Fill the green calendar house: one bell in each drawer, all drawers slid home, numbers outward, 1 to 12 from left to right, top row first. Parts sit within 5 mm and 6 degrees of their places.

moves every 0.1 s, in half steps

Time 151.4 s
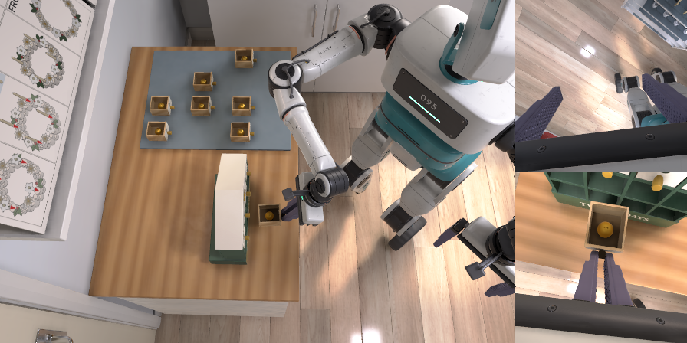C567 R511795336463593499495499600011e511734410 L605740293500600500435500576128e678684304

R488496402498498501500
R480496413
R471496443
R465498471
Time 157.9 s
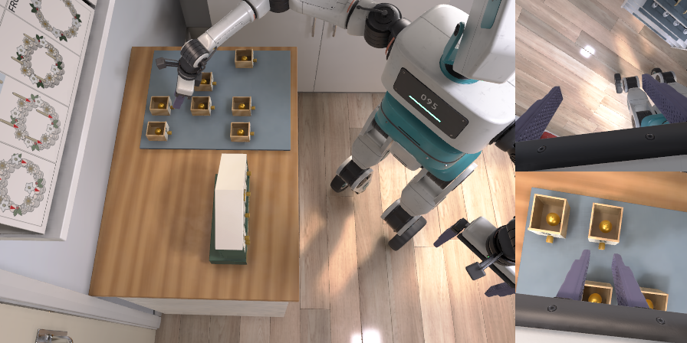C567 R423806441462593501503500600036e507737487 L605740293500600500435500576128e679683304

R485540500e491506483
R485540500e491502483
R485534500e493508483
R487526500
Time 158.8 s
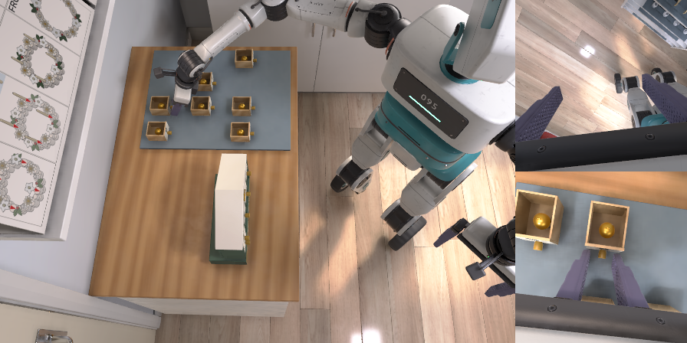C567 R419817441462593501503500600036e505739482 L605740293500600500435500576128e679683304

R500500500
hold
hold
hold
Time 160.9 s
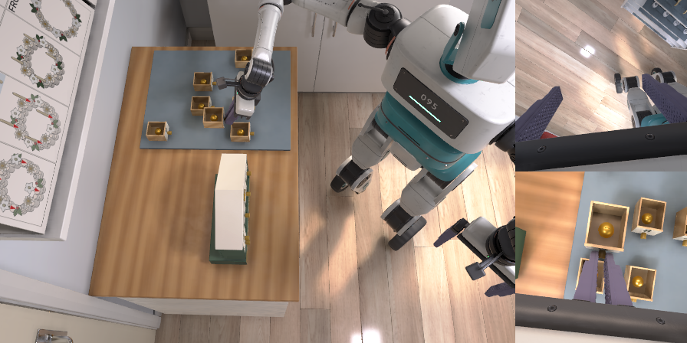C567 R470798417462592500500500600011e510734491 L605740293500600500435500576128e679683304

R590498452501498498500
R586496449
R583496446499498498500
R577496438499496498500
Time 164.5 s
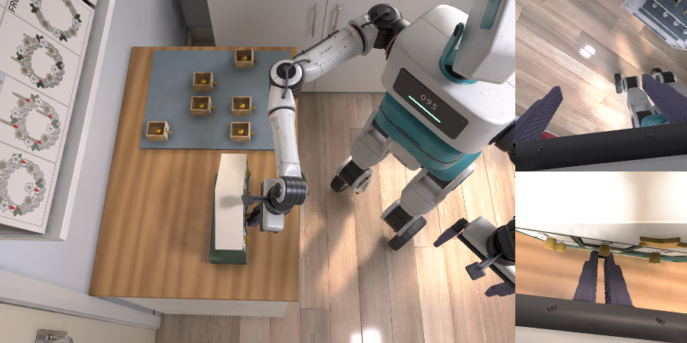C567 R487794335463593501502500600011e511732409 L605740293500600500435500576128e679684304

hold
hold
hold
hold
R519500499
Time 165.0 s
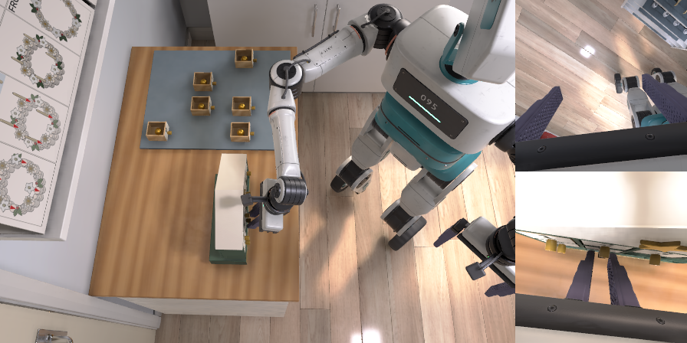C567 R487794334462593501502500600022e511732409 L605740293500600500435500576128e679684304

R539500501
R548500512
R547502531
R528506559
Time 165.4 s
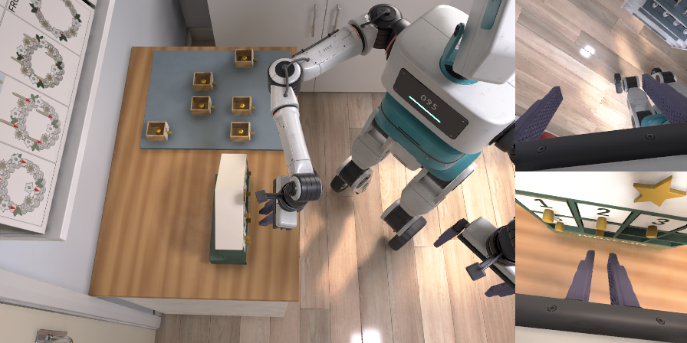C567 R496794338462592501502500600022e510733411 L605740292500600500435500576128e679684304

R509508582501500498514
R498508598
R495508601
R495510601
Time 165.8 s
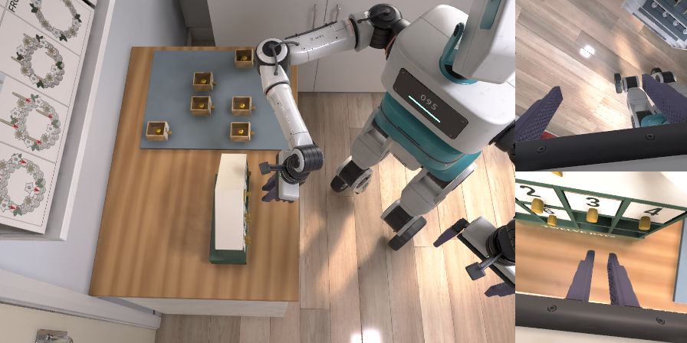C567 R497796357462593500502501600022e502734429 L605740293500600500435500576128e679684304

R495510601
R495510601
R494510603
R492510602
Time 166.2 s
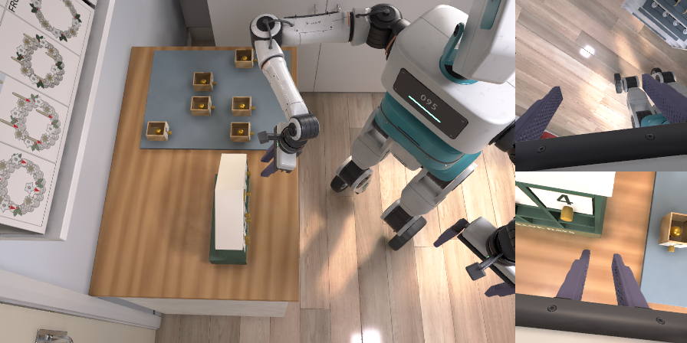C567 R496798379462593500502501600036e499734451 L605740293500600500435500576128e679684304

R493508600
R495508601
R495510601502502501500
R492516596
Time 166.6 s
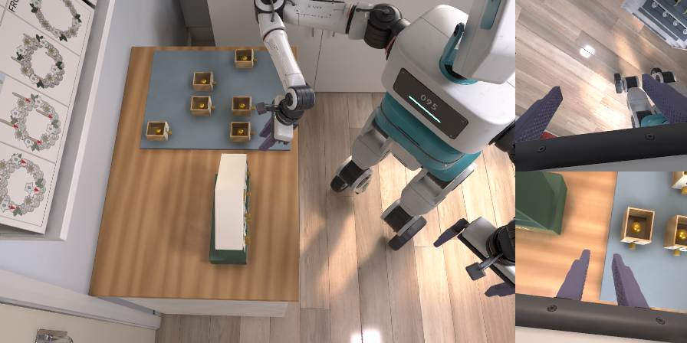C567 R494800402462592500502501600036e502735474 L605740293500600500435500576128e679684304

R491520585
R489524557
R489526530
R492516512
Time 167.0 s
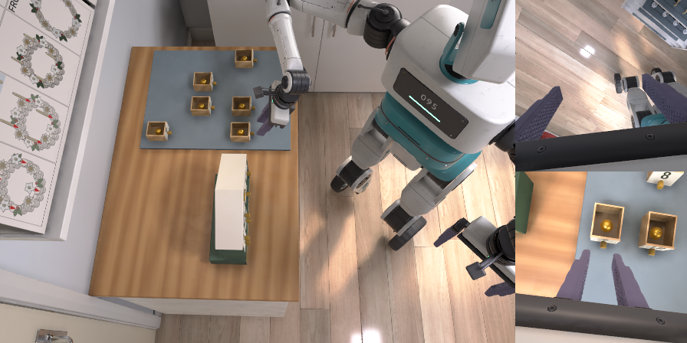C567 R492805415462592501502500600036e508736488 L605740293500600500435500576128e679684304

R497506503
hold
hold
R494514500
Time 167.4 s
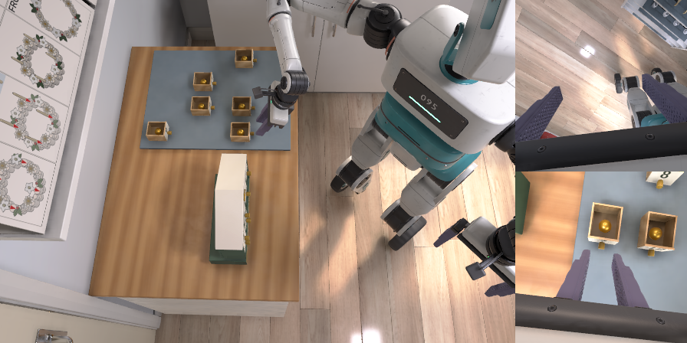C567 R492806415462593501503500600036e508736489 L605740293500600500435500576128e679684304

R487530500
R485538500
R485540500
R485536500
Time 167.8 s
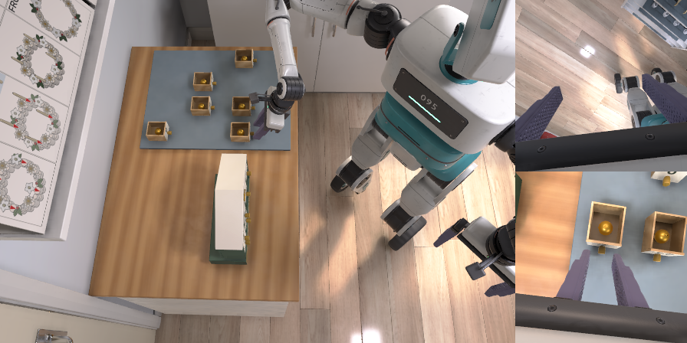C567 R489812415462593501503500600036e508738488 L605740293500600500435500576128e679684304

R487528500
R494514500
hold
hold
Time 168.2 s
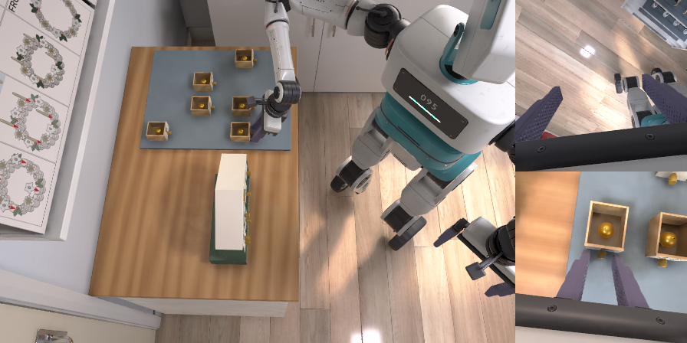C567 R487817415462593501503500600036e508739488 L605740293500600500435500576128e679684304

R500500500500500500464
hold
hold
hold
hold
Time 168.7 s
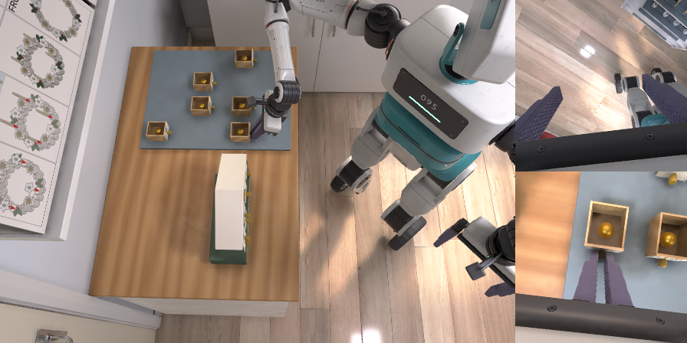C567 R487817415462593501502500600011e508739488 L605740293500600500435500576128e679684304

hold
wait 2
R500482500
R501462498
R504440495
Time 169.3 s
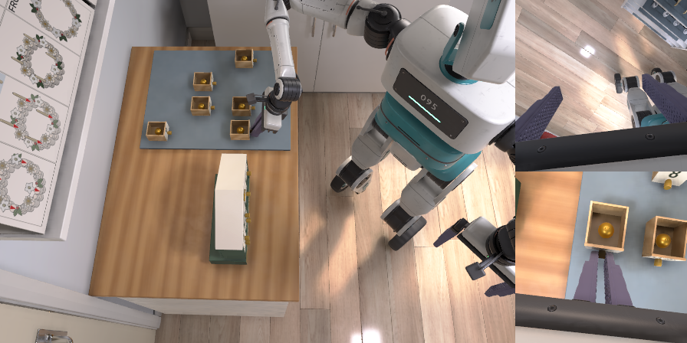C567 R487812415462593501503500600011e508738488 L605740293500600500435500576128e679684304

R510428488
R522440469
R534460450501498498500
R543476434500496500500e468492426
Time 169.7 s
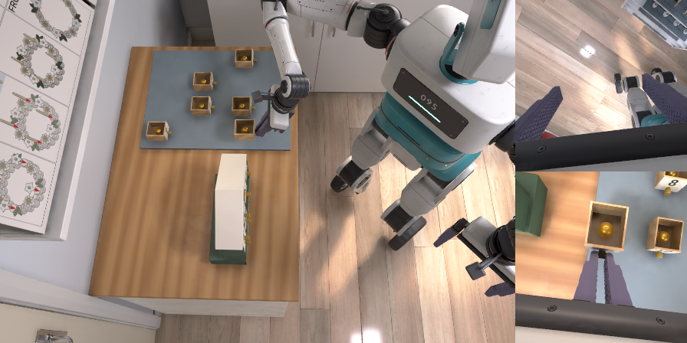C567 R493800407462593501502500600011e505736482 L605740293500600500435500576128e679684304

R548484425500496500500
R547488420500496500500
R544490417
R539490413500496500500
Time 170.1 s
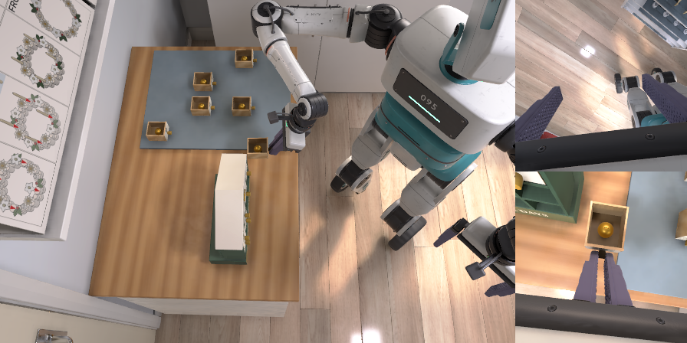C567 R503797389462593500499499600011e499735461 L605740293500600500435500576128e678684304

R533490412
R527490410498496499500
R523492409498494501500
R517492407
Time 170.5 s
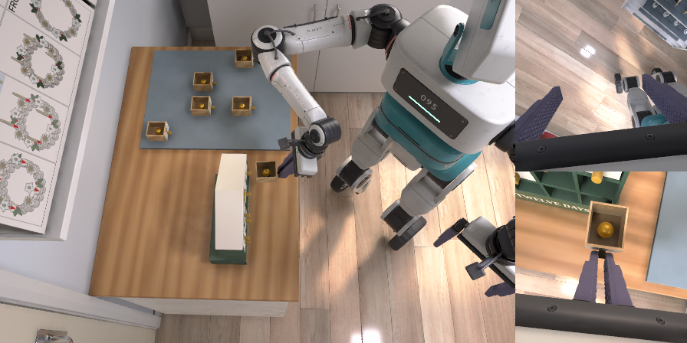C567 R509795369462593499496499600011e500735439 L605740293500600500435500576128e678684304

R511492407498496501500
R501494415498496499500
R488496428498496499500
R476496455
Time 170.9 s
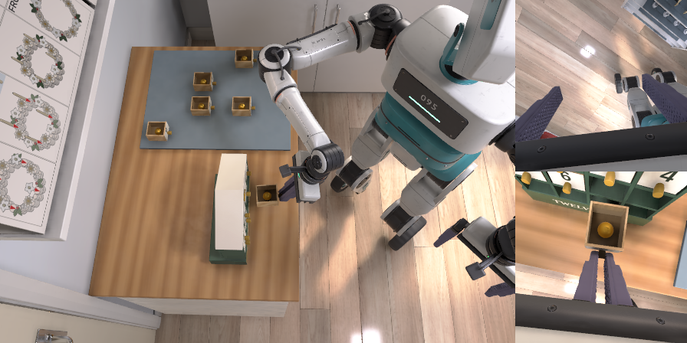C567 R509794352463593498494499600011e504734423 L605740293500600500435500576128e678684304

R470498481
R479500494
hold
hold
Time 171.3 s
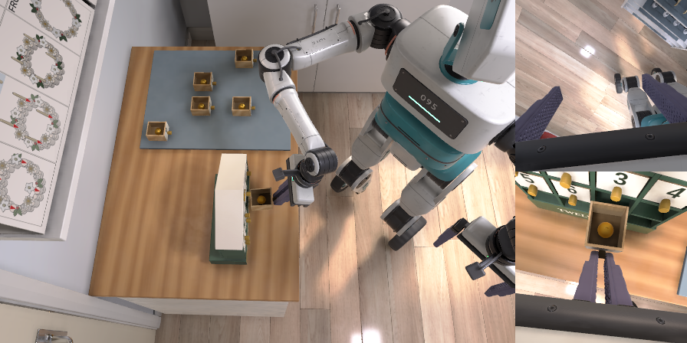C567 R505794350462593497493500600011e504734422 L605740293500600500435500576128e679684304

hold
R493500504
R486500506502500501500
R484500506
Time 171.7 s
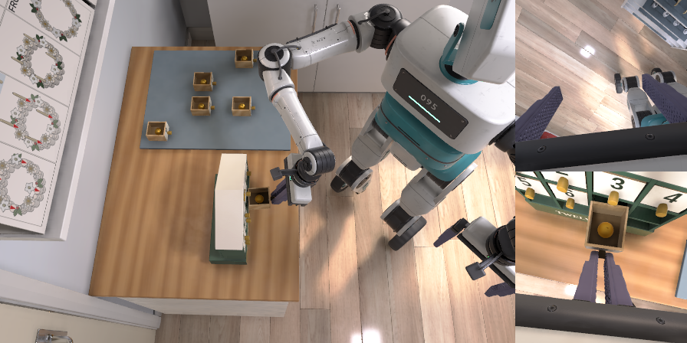C567 R503794351462593498493499600011e504733423 L605740293500600500435500576128e679684304

R486500506
R483498501499506502500
R476500495499510502500
R469502493500512500500
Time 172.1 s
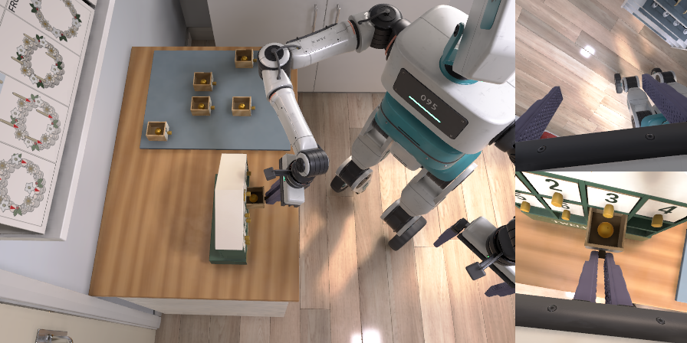C567 R499794351462592499497499600011e504733423 L605740293500600500435500576128e679684304

R461502492500510500500
R456500495
R454500499
R464500502
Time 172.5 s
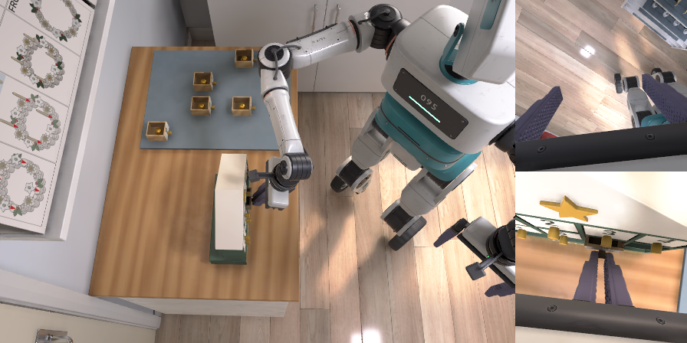C567 R489794350462592501502499600011e504733423 L605740293500600500435500576128e679684304

R477500501500500500511
R487498500
hold
R500500500
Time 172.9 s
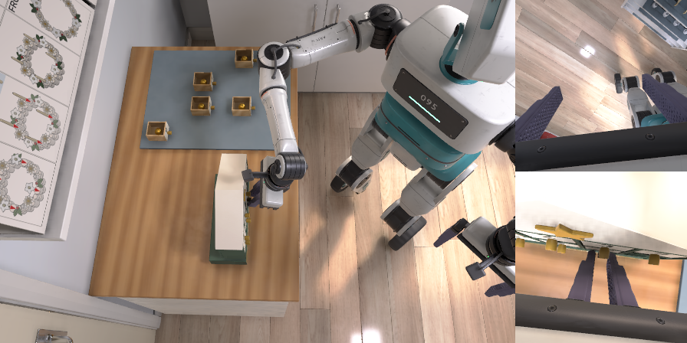C567 R487794350462593501502499600022e504733424 L605740293500600500435500576128e679684304

hold
hold
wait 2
R521500498
R542500500
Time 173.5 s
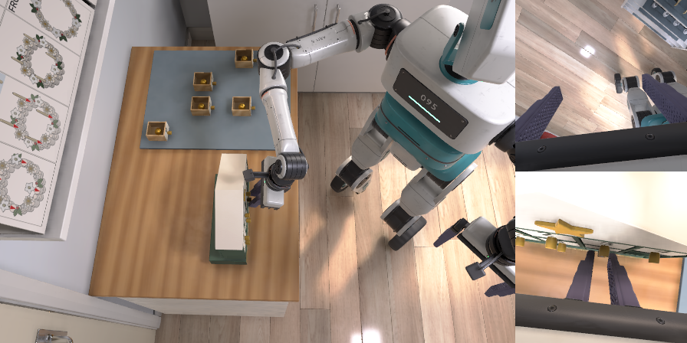C567 R489794350462593501502499600022e504733423 L605740293500600500435500576128e679684304

R550500515
R542502535
R516504563
R492506589500502500514
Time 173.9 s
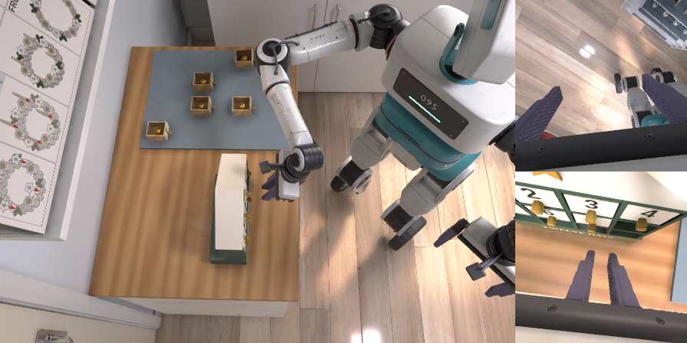C567 R497794358461592501502500600022e502734429 L605740292500600500435500576128e679684304

R478506602
R473506605501500498500
R469508603
R463508602
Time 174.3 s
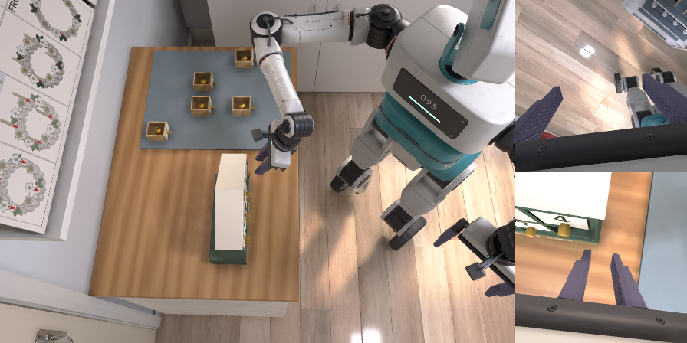C567 R491796380462592500502500600036e499734453 L605740293500600500435500576128e679684304

R460508599
R458508598
R456508597
R452506596
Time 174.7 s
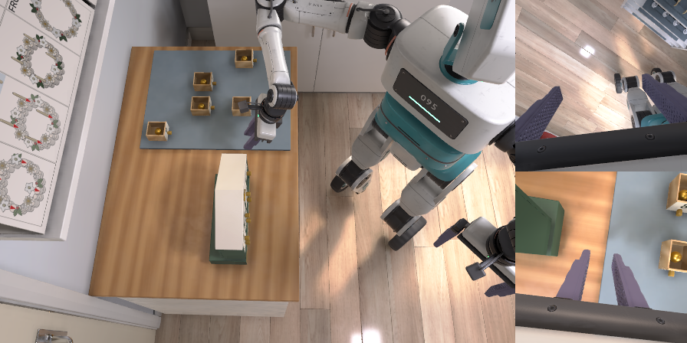C567 R483797399462592500502500600036e503734477 L605740293500600500435500576128e679684304

R450506596
R449508593
R447508593500502500500
R446508590
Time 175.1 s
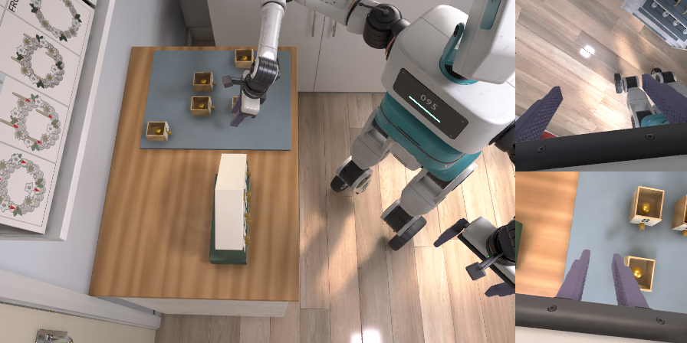C567 R470799423462593501502500600036e513734496 L605740293500600500435500576128e679684304

R446514588
R449520581
R461524555
R475526528
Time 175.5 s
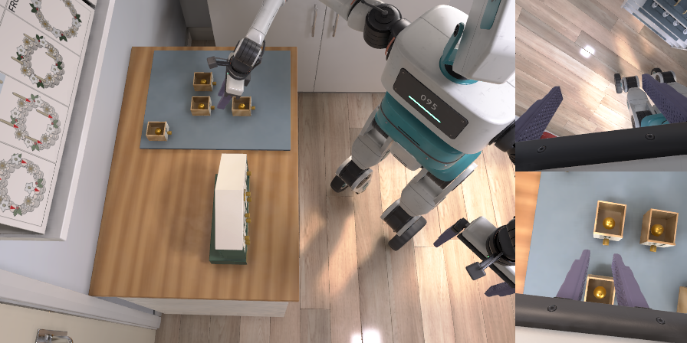C567 R460803439463593501502500600036e520733505 L605740293500600500435500576128e679684304

R487516509
hold
R500500500
hold
R500502500
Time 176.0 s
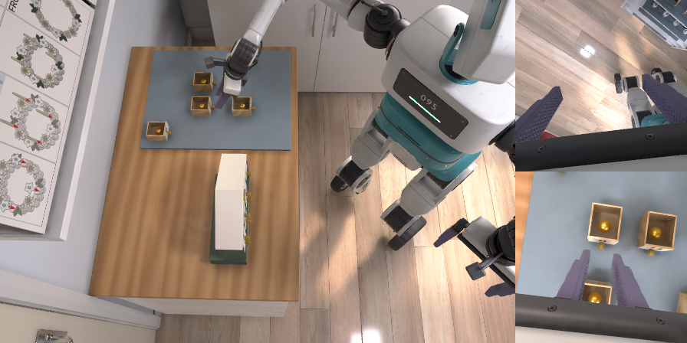C567 R458806441462593501503500600036e520733505 L605740293500600500435500576128e679684304

R494514498
R488530498
R483538501
R483540501
